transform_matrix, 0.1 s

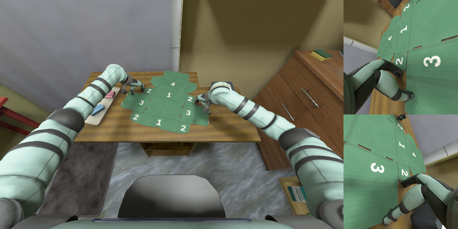R 549 -177 780, -4 -22 -98, 86 50 -14, 81, tips 13 -10 103, 18 89 104, 3 90 105. L 665 217 779, 6 22 -97, -57 81 14, 50, tips 13 -8 105, 18 -71 105, 4 -71 105. Base. Head 0 48. Camera 158 0 1317, 53 0 -85, 0 -100 0
right matrix: -0.517 0.855 -0.035 0.549 0.839 0.499 -0.219 -0.177 -0.169 -0.143 -0.975 0.780; gripper: 0.081; thumb: 0.013 -0.010 0.103; index: 0.018 0.089 0.104; middle: 0.003 0.090 0.105
left matrix: -0.820 -0.569 0.060 0.665 -0.546 0.810 0.217 0.217 -0.172 0.145 -0.974 0.779; gripper: 0.050; thumb: 0.013 -0.008 0.105; index: 0.018 -0.071 0.105; middle: 0.004 -0.071 0.105
base: 0.000 0.000 0.000
head: -0.001 0.838

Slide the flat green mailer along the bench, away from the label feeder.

right matrix: -0.517 0.856 -0.033 0.548 0.839 0.498 -0.218 -0.177 -0.170 -0.141 -0.975 0.776
left matrix: -0.819 -0.570 0.063 0.664 -0.546 0.809 0.219 0.217 -0.175 0.145 -0.974 0.775; thumb: 0.013 -0.009 0.105
